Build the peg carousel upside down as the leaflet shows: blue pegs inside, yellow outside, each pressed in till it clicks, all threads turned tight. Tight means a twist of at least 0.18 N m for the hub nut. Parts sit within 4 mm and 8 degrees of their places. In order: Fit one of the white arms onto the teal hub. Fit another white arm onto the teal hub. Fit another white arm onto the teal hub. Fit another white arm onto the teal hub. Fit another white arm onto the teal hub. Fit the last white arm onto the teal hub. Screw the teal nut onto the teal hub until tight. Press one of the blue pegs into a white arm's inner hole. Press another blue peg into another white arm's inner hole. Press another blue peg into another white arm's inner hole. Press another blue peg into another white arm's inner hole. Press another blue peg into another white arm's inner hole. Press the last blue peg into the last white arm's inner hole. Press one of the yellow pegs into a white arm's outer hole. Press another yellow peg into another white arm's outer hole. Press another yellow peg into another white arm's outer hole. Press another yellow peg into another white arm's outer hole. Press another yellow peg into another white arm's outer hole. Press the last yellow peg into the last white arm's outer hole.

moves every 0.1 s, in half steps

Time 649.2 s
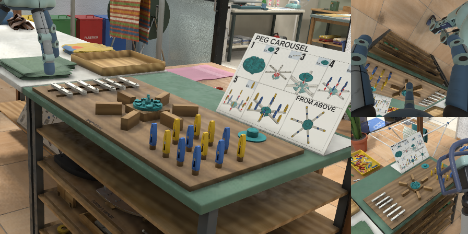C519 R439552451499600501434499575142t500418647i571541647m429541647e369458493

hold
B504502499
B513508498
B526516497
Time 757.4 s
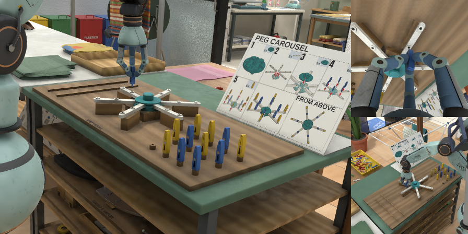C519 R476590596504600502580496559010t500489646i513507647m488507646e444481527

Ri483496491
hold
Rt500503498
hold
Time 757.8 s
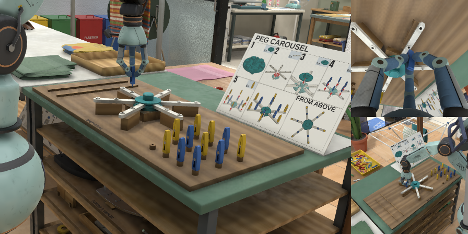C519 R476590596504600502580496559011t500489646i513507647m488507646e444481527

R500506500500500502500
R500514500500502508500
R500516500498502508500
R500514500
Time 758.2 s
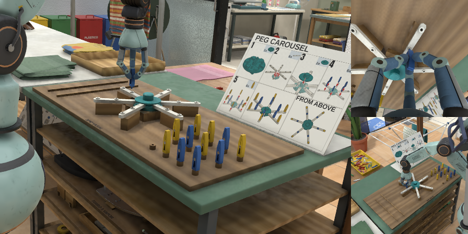C519 R476592596500600501581499559011t500489645i513507647m488507646e445482528

R500512498500500502500
R500508498
R502504498
R502504500
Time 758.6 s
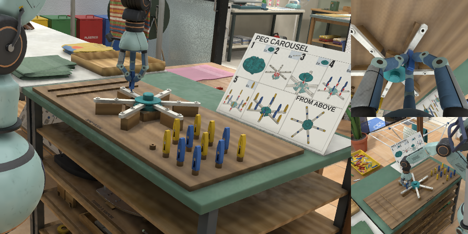C519 R476594596499600501581500559011t500489645i513507647m488507646e446483529

R502506500
R500506500
R500506500
hold
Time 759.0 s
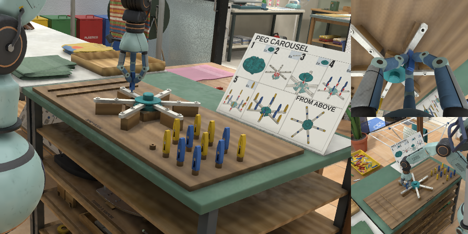C519 R476595596499600501581500559010t500489645i513507646m488507646e446484529

hold
R498508500502500498500t500505498i479494488m519495490
R498512498t500509496i475492485m524493487
R498514498500500498500t500509495i475491484m524493486
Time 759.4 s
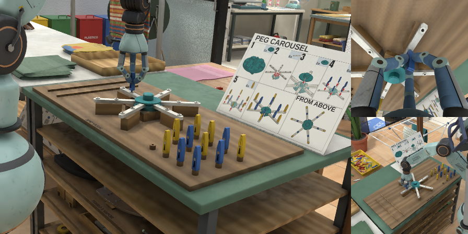C519 R476596596500600502581498559010t500490645i513507646m488507646e446483529

R500518500i476492486m523494487
R498518500
R498520500t500508496
hold
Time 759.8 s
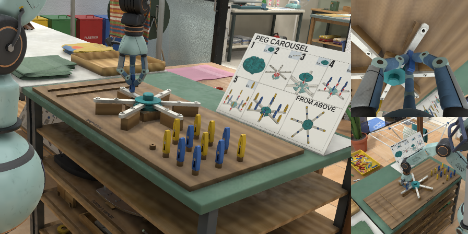C519 R476597596501600503581498559009t500490644i513507646m488507646e446484529

hold
R500506500
R500500500t500506497i482493490m517494491
R500498500t500502499i493498497m507498497
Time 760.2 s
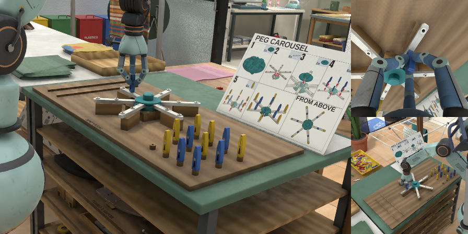C519 R476597596501600502581498559009t500490645i513507646m488507646e446484529

Rt500499500i501501500m499501500
Rt500497500i502502500m498502500
Rt500495500i503502500m496502500
Rt500490501i507504500m493505500
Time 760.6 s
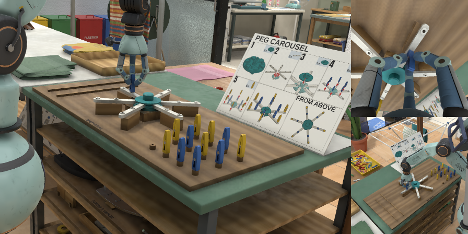C519 R476597596501600502581498559018t500486645i516509646m484508646e446484529

Rt500491501i507504500
Rt500493501i503502500m496503500
hold
hold
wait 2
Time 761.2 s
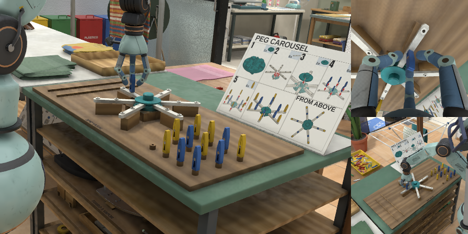C519 R476597596501600502581498559031t500477646i520511646m479512646e446484529

R500496500
R500474500
R502452494
R515440468
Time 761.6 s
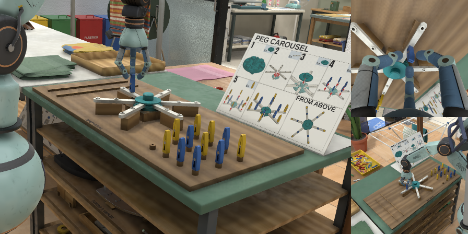C519 R476590595501600502581498559031t500477646i520511646m479512646e445481527

R532444439
R548468409500498500500
R559494392498498500500
R561508386
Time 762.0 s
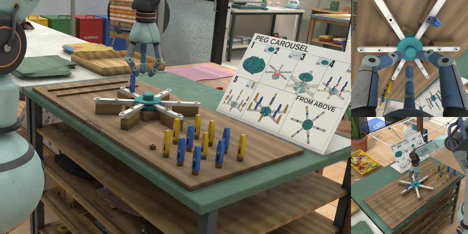C519 R487584574501600502580498560031t500477646i520511646m479512646e446473514

R563510384498498500500
R563508384498496500500
R563508384496496500500
R563508384
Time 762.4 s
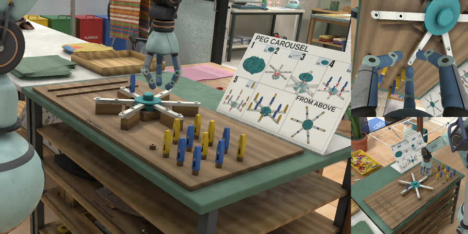C519 R501586549500600502579499561031t500477646i520511646m479512646e449469503

R563508386496498500500
R563508386
R563510384498498500500
R559512392498498498500
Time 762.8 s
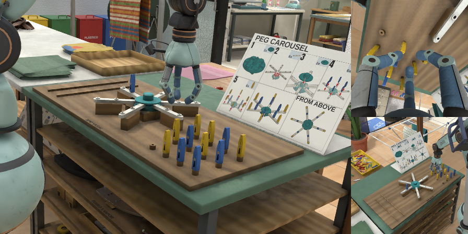C519 R514588524500600502578499563031t500477646i520511646m479512646e454468495

R553516401496498498500
R536530433
R519540466
R508528490
